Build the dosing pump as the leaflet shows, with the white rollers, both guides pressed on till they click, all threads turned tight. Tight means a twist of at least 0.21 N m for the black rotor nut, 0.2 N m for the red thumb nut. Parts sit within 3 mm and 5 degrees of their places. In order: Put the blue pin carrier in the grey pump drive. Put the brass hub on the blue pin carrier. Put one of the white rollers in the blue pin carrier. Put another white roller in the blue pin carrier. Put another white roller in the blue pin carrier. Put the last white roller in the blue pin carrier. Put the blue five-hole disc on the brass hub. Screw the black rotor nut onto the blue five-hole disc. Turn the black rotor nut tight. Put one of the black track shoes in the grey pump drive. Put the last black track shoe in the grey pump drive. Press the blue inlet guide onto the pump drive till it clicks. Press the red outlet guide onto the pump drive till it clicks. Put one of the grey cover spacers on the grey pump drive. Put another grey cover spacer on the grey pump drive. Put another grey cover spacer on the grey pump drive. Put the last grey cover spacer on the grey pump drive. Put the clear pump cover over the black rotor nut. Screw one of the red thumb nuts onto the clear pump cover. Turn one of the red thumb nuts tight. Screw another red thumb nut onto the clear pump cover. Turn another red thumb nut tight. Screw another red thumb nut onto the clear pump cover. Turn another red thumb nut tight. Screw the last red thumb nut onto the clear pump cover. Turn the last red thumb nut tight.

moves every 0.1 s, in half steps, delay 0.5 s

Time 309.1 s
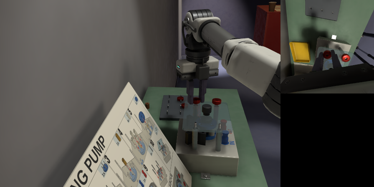C524 R536592438500600500599500514024e561548352

R500498500499608498500e501492502
R500498500499610498500
R498498501499610498500e498504501
R500498500500610500500e502488501
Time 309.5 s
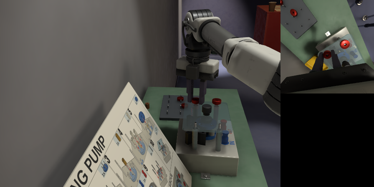C524 R536592438500600500579500438024e561547352

R500498500500604500500
R502498499500568500500
hold
hold
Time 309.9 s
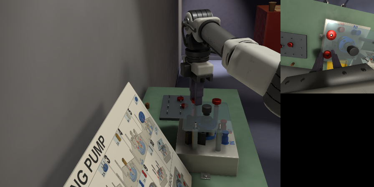C524 R536592438500600500512500401025e561548352

hold
R500498500500502500510
R500498500500502500509
hold
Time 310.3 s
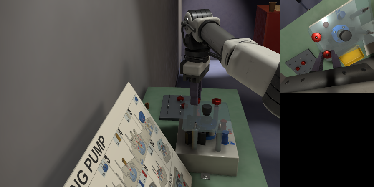C524 R536592439500600500455500411024e561548352

hold
hold
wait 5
R500500500500476500500
R500500500500432500500
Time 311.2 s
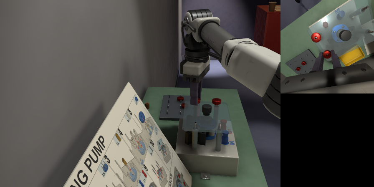C524 R536592439500600500454500411028e561548352

R500500500498398501500
R500502500498388501500e512456499
R500500500500388500500
R502500499500388500500
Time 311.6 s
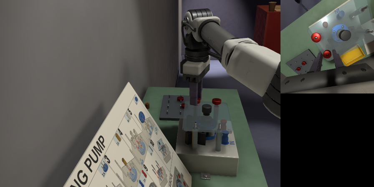C524 R536592439500600500456500410033e561548352

R501488502500410500500
R499470504500452500500
R498460521500478500500
R497462549500482500500
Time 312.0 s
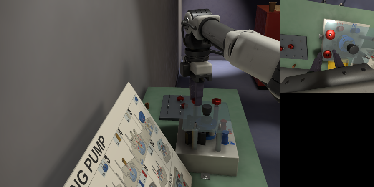C524 R536592439500600499526499404033e563542352

R498476575500476500500
R496498590500470500500e450510574
R495520595501468502500e445526581
R496542590500470500500
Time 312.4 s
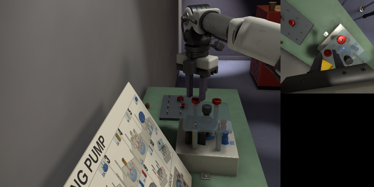C524 R536588439500600499572499430033e565535353

R497552588500470500500
R498558585501468502500
R497558586501468502500
R497558586502468499500
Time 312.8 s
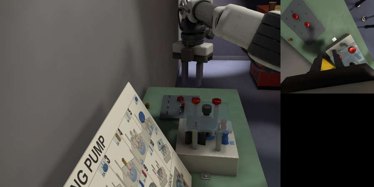C524 R536585456501600500584499445033e558531365

R496558584502470499500
R496558584501470502500
R497554580501470502500
R497548571501474502500
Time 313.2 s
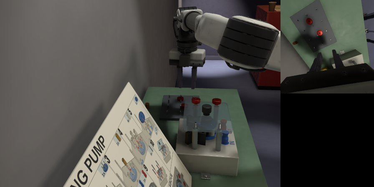C524 R535596475500600499594499466033e549535383

R497538557501480502500
R499528542500484500500
R499518525500490500500
R499508511
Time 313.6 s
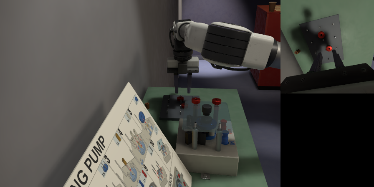C524 R534608493501600499599499489033e545540401

hold
R500500500
hold
R501506502502500499500
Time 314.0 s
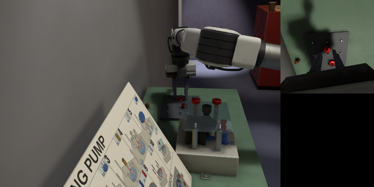C524 R534615504501600499600499504033e544545414

R501518502
R501524502
R502524499
R502516499
hold
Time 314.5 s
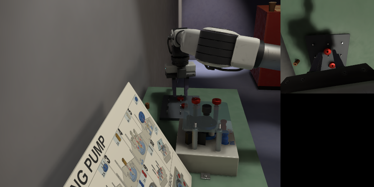C524 R533616505500600499600500504033e544546416

hold
R500500500
hold
R500500500501500502467
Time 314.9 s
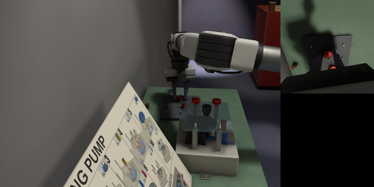C524 R533620505500600500600500504033e543548416

hold
hold
hold
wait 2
R500488500
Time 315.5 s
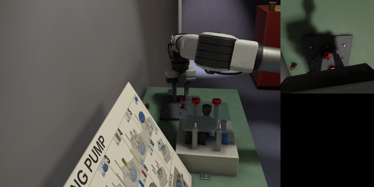C524 R534621505500600500600500504033e543548416

R500468500
R499448488500492500500
R497436468500480500500
R497436443500470500500
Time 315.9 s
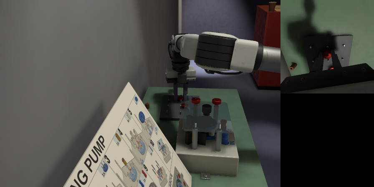C524 R534621505500600500600500504024e543548416

R497442422500464500500
R496448410499462498500
R498450407499462498500
R498448407499462498500e517490410
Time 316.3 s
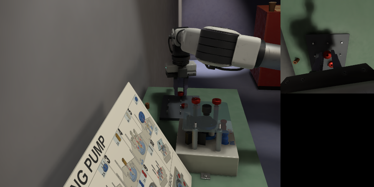C524 R533613503499600500600500508024e544545414

R496448408498462501500e521496409
R495450406498460501500e524502413
R497450405500460500500e528504414
R497452405499460498500e536494418
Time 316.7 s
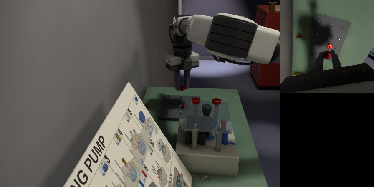C524 R533601486500600501594500534024e546536399

R496456404499462498500e545482421
R496466402498462499500e551480422
R495476398498462501500e555488421
R496484395500460500500e561492421
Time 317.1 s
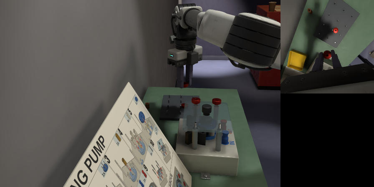C524 R532590467499600501580500560024e551533380

R496490395499460498500
R496496395499462498500
R496502395500462500500
R499516405500464500500
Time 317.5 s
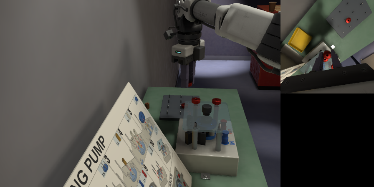C524 R532582448500600501563500578024e560531362

R499534421499466498500
R498542440498472499500
R497536459498480501500
R498522476500488500500
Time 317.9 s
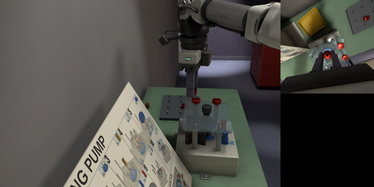C524 R531580423500600501535499594024e574530346

R499510490
hold
hold
hold
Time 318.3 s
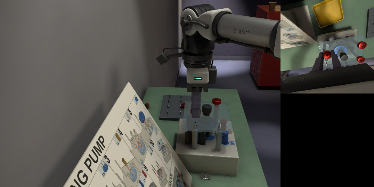C524 R530587407500600500512500599024e585532335

R500500500
R498504501498500501500
R496506499
R498508501
R500508500
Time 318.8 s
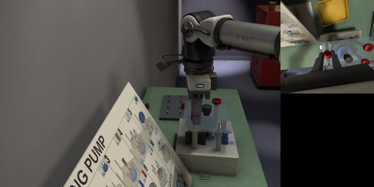C524 R530589405500600501509499600024e587534334

R500510500
R500510500
R500508500
R501506502
hold
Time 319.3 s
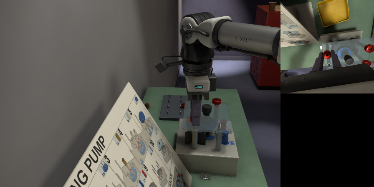C524 R529590405500600500509500600024e586534334

hold
R499506502500544500500
R499506502500586500500
R499506502500602500500
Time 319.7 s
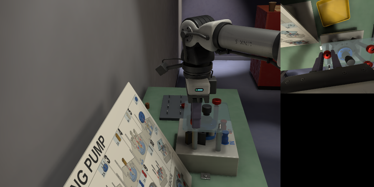C524 R530591405500600500509500600024e586534334

R499506502500604500500
R498506501502606499500
R498506501502606499500
R498506501500604500500
R498506501500604500500
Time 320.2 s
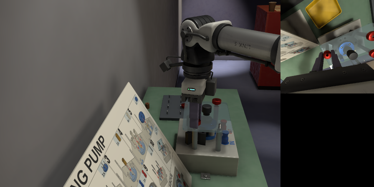C524 R530591405500600500546500589024e585537333

R499506502500606500500e496516499
R498506501500606500500e500502500
R498504501500606500500
R498504501500604500500e498514499
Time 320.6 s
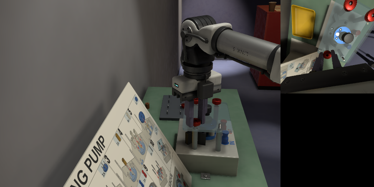C524 R530592405500600500595500532024e584544332

R498504501500604500500e502496499
R498504501499606498500
R498504501499606498500e494512502
R498504501500606500500e501492502
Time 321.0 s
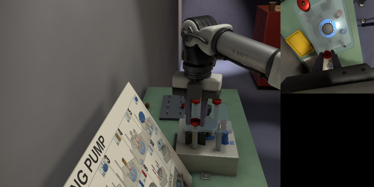C524 R530592405500600500590500457024e583547332

R498504501500604500500e502488501
R498504501500604500500
R498504501500604500500
R498504501500598500510
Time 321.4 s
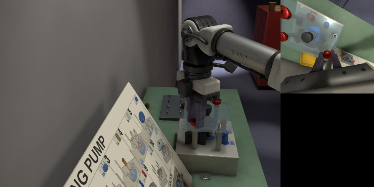C524 R530592405500600500535500406024e583548332

R498504501500562500508
R498504501500524500500
hold
hold
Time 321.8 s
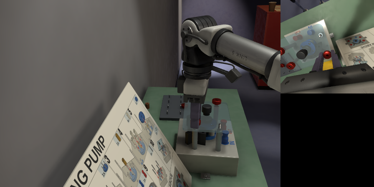C524 R530592405500600500470500405024e583548332

hold
R500500500
hold
hold
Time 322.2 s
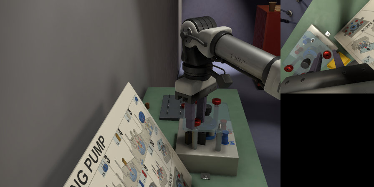C524 R530592405500600500430500429034e581552332

R500500500500454500500
R500500500500408500500
R500500500500388500500
R500500500500388500500
R500500500500388500500
R500500500500386500500e509462504
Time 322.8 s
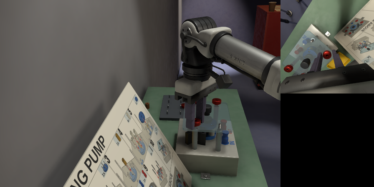C524 R530592405500600500430500429032e581552332

R501500502500386500500
R500500500500388500500
R500500500500388500500
R500500500500386500500
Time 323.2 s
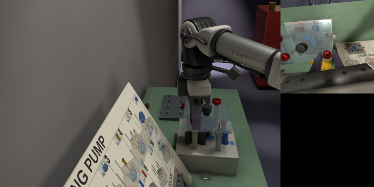C524 R530592405500600500507500400032e583547332

R500500500501386502500
R502500499501388502500e506490500
R502500499500388500500e499504498
R500500500500388500500e497512497
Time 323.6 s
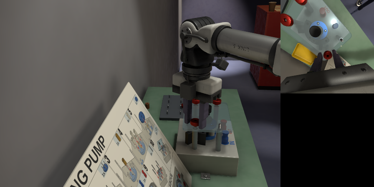C524 R529592405500600500579500438032e585539333

R498500501500386500500
R501500502500386500500e498504501
R500498500500388500500e500502500
R500500500500388500500e499504498
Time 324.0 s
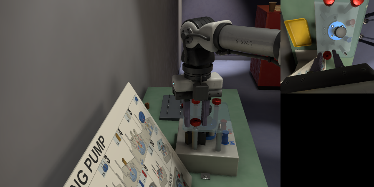C524 R530592405500600500599500517032e587533334

R499500498498386501500e500500500
R500500500498386501500e501494502
R500500500500388500500e500502500
R500500500500388500500e502496499
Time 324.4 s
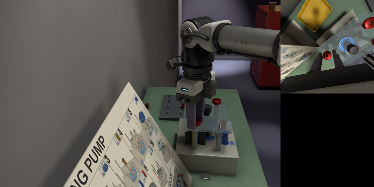C524 R530592405500600500553500585032e586533334

R500500500500386500500e498506499
R500500500498386501500e500498500
R500502500500388500500e500500500
R500500500500388500500e500500500
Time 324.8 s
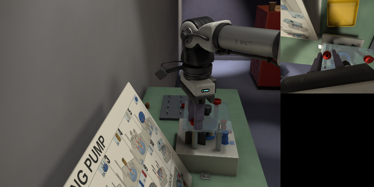C524 R530592405500600500473500596032e586533334

R500500500500386500500
R500500500498394501500
R500500500498434501500
R500500500500476500500
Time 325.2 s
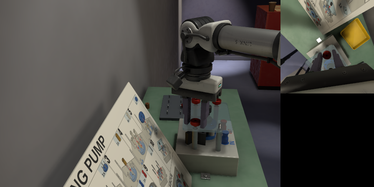C524 R530592405500600500410500545032e586534334

R500500500
R500500500500500500467
hold
hold
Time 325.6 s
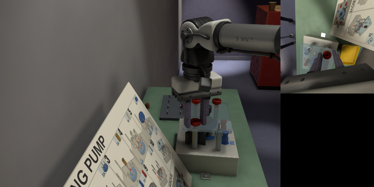C524 R530592405500600499405500469032e587530335

hold
hold
hold
hold
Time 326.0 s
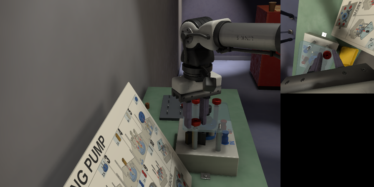C524 R530592405500600500406500465032e588528335

hold
R500500500500546500500e492526494
R500498500502594499500
R500498500502612499500
R500498500500612500500
R498498501500612500500
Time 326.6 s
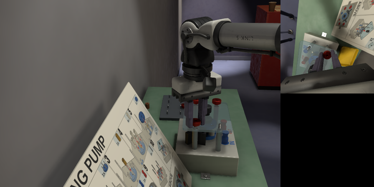C524 R530592405500600500406500465024e588528335

R498498501500612500500e488540495
R498498501500614500500
R498498501500614500500
R496498501500612500500
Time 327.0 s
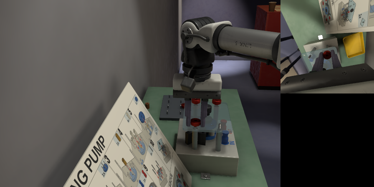C524 R530592405500600500404500528024e586535334

R496498501500612500500
R496498501500614500500e496512499
R496498501500614500500e500496500
R496498501500612500500
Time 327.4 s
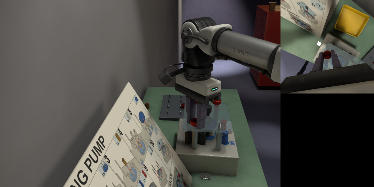C524 R530592405500600500457500590024e584543332

R497498503502612499500e500500500
R497498503502614499500e501492502
R497498503500614500500
R497498503500614500500e498500501
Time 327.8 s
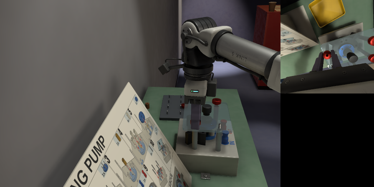C524 R530593405500600500538500593024e583548332

R497498503502614499500e501492502
R499498502502612499500
R499498502500612500500e500498500
R499498504500614500500e499492502
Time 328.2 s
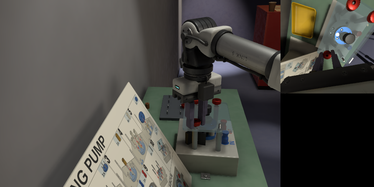C524 R530593405500600500594500534024e583547332

R499498502499614498500
R499498502499614498500e498500501
R501498502500614500500e502488501
R501496502500612500500
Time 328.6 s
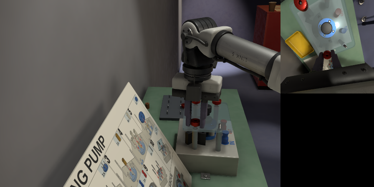C524 R530593405500600500589500454024e583548332

R501496502500612500500
R501496502500614500500
R500496500500606500510
R500496500500566500509
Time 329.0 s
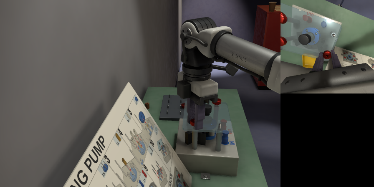C524 R530593405500600500534500406024e583548332

R500496500500524500500
R500496500500504500500
hold
hold
